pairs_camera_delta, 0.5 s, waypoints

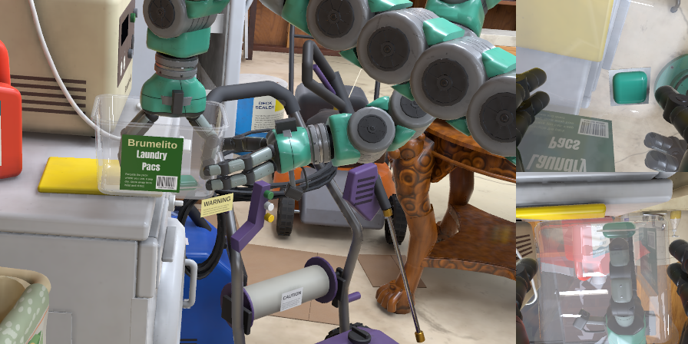R -69 -17 1275, -99 16 -5, 11 35 -93, 119, tips 0 -68 146, 12 67 147, -12 69 147. L -134 -4 1246, -12 92 39, 96 2 26, 98, tips 0 58 145, 12 -57 147, -12 -57 147. Camera 1379, 9 -94 -34

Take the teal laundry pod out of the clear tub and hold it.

R: position x=+0 y=+0 z=+0 rotation rx=+0.0 ry=+0.0 rz=+0.1 grip=-15 thumb thumb_x=+0 thumb_y=+26 thumb_z=+4 index index_x=+0 index_y=-23 index_z=+4 middle middle_x=+0 middle_y=-24 middle_z=+4 | L: position x=-1 y=+12 z=+4 rotation rx=-0.3 ry=+0.2 rz=-0.6 grip=-4 thumb thumb_x=+0 thumb_y=-5 thumb_z=+0 index index_x=+0 index_y=+3 index_z=+0 middle middle_x=+0 middle_y=+3 middle_z=+0
